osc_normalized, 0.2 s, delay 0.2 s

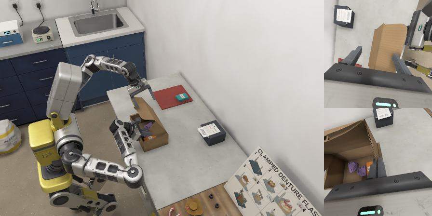R 459 -126 138, 80 0 -59, 0 -100 0, 2. L 488 -25 278, 27 -35 -90, -96 1 -29, 88. Base. Camera 139 -1064 1242, 29 67 -68, 92 -40 -1

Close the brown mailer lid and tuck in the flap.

[0.000, 0.000, 0.000, 0.000, 0.000, 0.000, 1.00, 0.037, -0.003, -0.171, -0.012, 0.087, 0.008, -0.61, 0.000, 0.000, 0.000]
